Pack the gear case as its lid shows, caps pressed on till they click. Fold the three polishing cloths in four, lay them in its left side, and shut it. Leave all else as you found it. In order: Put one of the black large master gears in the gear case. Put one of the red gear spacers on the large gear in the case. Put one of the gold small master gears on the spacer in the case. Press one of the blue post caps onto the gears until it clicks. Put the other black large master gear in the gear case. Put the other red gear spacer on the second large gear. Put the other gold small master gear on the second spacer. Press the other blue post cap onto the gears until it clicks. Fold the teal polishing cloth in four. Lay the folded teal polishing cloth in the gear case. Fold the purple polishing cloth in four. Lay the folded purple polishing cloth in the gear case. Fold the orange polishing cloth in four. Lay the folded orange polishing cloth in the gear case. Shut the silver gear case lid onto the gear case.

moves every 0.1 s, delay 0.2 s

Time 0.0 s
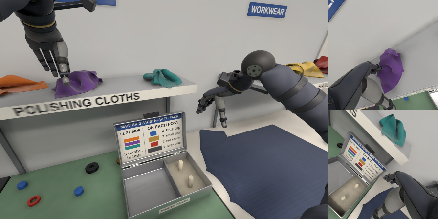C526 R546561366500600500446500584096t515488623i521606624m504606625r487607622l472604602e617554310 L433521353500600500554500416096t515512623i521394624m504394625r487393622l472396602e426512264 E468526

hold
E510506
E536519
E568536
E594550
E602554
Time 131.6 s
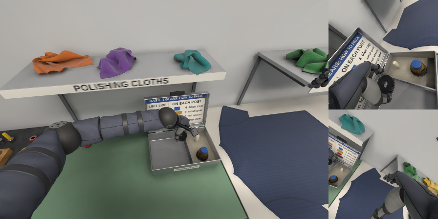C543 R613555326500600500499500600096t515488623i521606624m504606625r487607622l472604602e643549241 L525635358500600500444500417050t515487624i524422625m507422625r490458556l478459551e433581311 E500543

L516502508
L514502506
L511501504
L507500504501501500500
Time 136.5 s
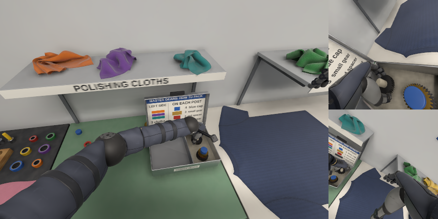C543 R613555326500600500499500600096t515488623i521606624m504606625r487607622l472604602e643549242 L547656366500600500442500418050t514487624i524422625m506421626r490457556l478459551e465588307 E500543

Lt499500500i500501500m500501500
Lt500502500i500499500m500499500
Lt500503500i500497500m500497500
Lt501503500i500496500m500497500
Lt501505500i500493500m500494500r500501502l500501502
Lr500503503l500501504
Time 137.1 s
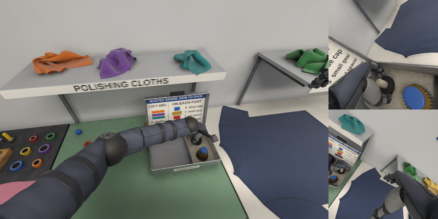C543 R613555326500600500499500600096t515488623i521606624m504606625r487607622l472604602e643549242 L547656366500600500442500418054t514489625i524421626m506420626r490457556l478459551e465588307 E500543

Lt500502500r500502506l500501503
Lr500501504l501501505
Ll501501504
Lr500500502l501501504
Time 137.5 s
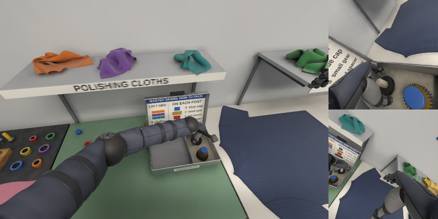C543 R613555326500600500499500600096t515488623i521606624m504606625r487607622l472604602e643549242 L547656366500600500442500418064t515493625i524414626m506414626r490460560l478460555e465588307 E500543

Lr500500502l500500502
Lr500500502
Lr500500502
Lr500500502
L500495500
L500487500
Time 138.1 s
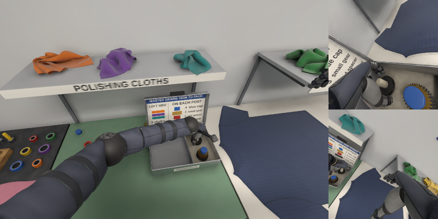C543 R613555326500600500499500600096t515488623i521606624m504606625r487607622l472604602e643549242 L547656366500600500442500418065t515493625i524414626m506414626r490460564l478461559e464588307 E500543

L500479500e493489506
L499474500e492486508
L498472499e491487508
L497473498e490489506
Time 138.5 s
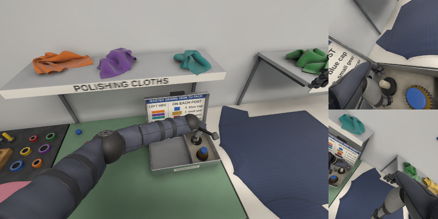C543 R613555326500600500499500600096t515488623i521606624m504606625r487607622l472604602e643550242 L547651366500600501442500418065t515493625i524414626m506414626r490460566l478461559e463586309 E500543

L485477494499499500500e478491506
L468481487499498499500e459495506
L457488484500497499500e449500502
L455495483500496500500e452502498
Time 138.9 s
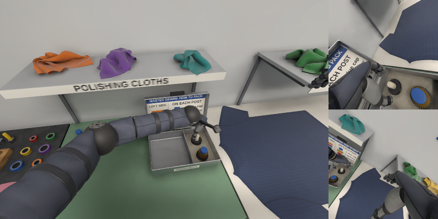C543 R613555326500600500499500600096t515488623i521606624m504606625r487607622l472604602e643550242 L544639365500600500443500418065t515493625i524414626m506414626r490460566l478461559e456581312 E500543

L456500482499496500500e455503494
L456501481499496500500e457502492
L456501482499495501500
L456501483499495501500
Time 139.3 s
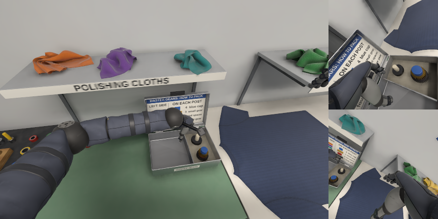C543 R613554326500600500499500600096t515488623i521606624m504606625r487607622l472604602e644549242 L526636357501600501447501415065t515493625i524414626m506414626r490460566l478461559e436581311 E500543

L455501484499495500500
L454501484499495500500
L454501487500495500500e460495481
L455501489499495500500
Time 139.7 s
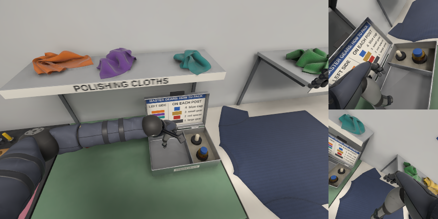C543 R613555326500600500499500600096t515488623i521606624m504606625r487607622l472604602e643550242 L506636349501600500454501411065t515493625i524414626m506414626r490460566l478461559e417582305 E500543

L455501492499495501500
L454502494499494501500
L454502496500494500500
L453503498500494500500e469489474
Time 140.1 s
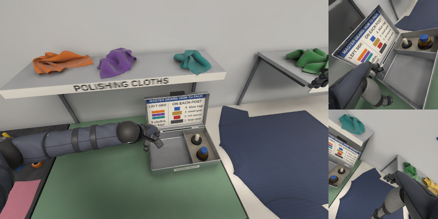C543 R613555326500600500499500600096t515488623i521606624m504606625r487607622l472604602e643549242 L486636344500600500461500408065t515493625i524414626m506414626r490460566l478461559e400580295 E500543

L453504499500494500500e472488474
L453505500500493500500e474488473
L453506501499493500500
L453507503499494500500
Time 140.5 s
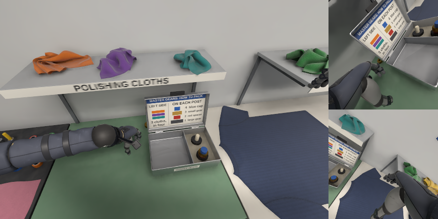C543 R613554326500600500499500600096t515488623i521606624m504606625r487607622l472604602e643549242 L466637343500600500470501405065t515493625i524414626m506414626r490460566l478461559e386576284 E500543

L454507504500494500500
L455507504500494500500
L456507505500494500500
L457508507500494500500
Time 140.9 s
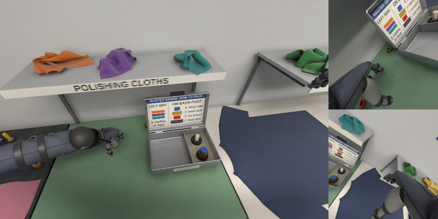C543 R613555326500600500499500600096t515488623i521606624m504606625r487607622l472604602e643550242 L445640344500600500479500402065t515493625i524414626m506414626r490460566l478461559e377572272 E500543

L458508510500494500500
L459508513500495500500
L461509516500496501500
L464510517500496501500e500497502
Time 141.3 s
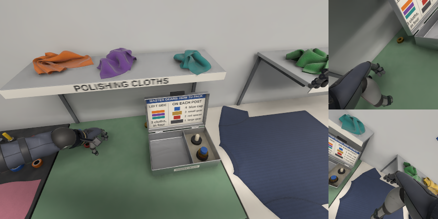C543 R613555326500600500499500600096t515488623i521606624m504606625r487607622l472604602e643550242 L428643346501600500487500401065t515493625i524414626m506414626r490460566l478461559e373569264 E500543

L470510516500496500500
L474510516501496500500
L479510514501497500500
L483510512500498500500
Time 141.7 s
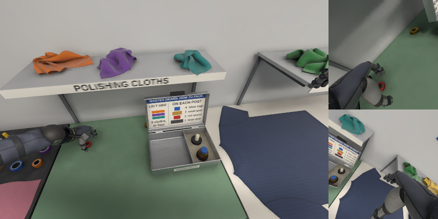C543 R613554326500600500499500600096t515488623i521606624m504606625r487607622l472604602e643549242 L410648354501600499495499400065t515493625i524414626m506414626r490460566l478461559e373568264 E500543

L486511510500498501500
L489511509
L492511507500499500500
L494509505
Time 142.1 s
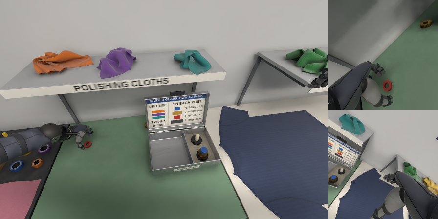C543 R613554326500600500499500600096t515488623i521606624m504606625r487607622l472604602e643549242 L403652358501600500498500400065t515493625i524414626m506414626r490460566l478461559e375570267 E500543

L496506503
hold
L500501500
hold
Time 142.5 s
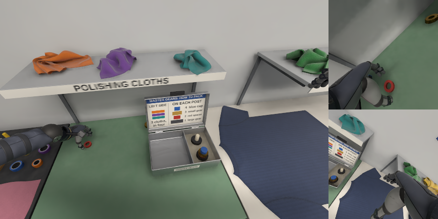C543 R613554326500600500499500600096t515488623i521606624m504606625r487607622l472604602e643549242 L399656361500600500499500400065t515493625i524414626m506414626r490460566l478461559e376572269 E500543

hold
L499504500t500496500i500505500m501505500
L499509500
L500511500t500496500i500505500m500505500
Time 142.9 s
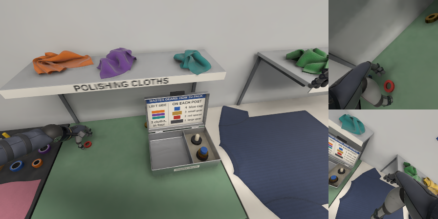C543 R613554326500600500499500600096t515488623i521606624m504606625r487607622l472604602e643549242 L399657362500600500499500400065t515493625i524414626m506414626r490460566l478461559e376572269 E500543

L501510500t500501500i499500500m500501500
L500509499t501495500i500503500m500503499
L499508499t500498500i500501500m500501500
Lt501495500i500503500m500503499
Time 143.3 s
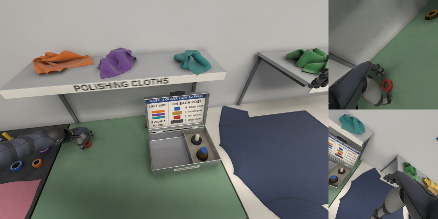C543 R613554326500600500499500600096t515488623i521606624m504606625r487607622l472604602e643549242 L399661361500600500499500400056t515490625i524419626m506419626r490460566l478461559e377574270 E500543

L500501500t500499500i500499500m500499500
Li500499500
Lt500501500i500499500
Lt500496500i500505500m500504500
Lt500495500m500505500
Li500505500
